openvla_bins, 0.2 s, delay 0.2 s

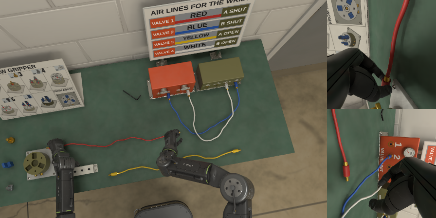R 70 126 1160, 64 -14 76, -49 -83 26, 16, tips 12 19 104, 13 60 105, 6 36 62, -8 34 55, -18 33 50. L -543 188 1225, -70 22 67, 3 96 -29, 4, tips 13 -27 104, 13 -49 105, 5 -38 52, -8 -36 47, -18 -35 43. Base. Camera 1263, 0 -23 -97

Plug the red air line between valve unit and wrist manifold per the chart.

124 126 139 128 129 131 52 128 128 128 128 128 128 128 128 128 128 128 128 128 128 128 128 128 128 128 128 128 0 128 128 128 128 128 128 128 128 128 128 128 128 128 128 128 128 128 128
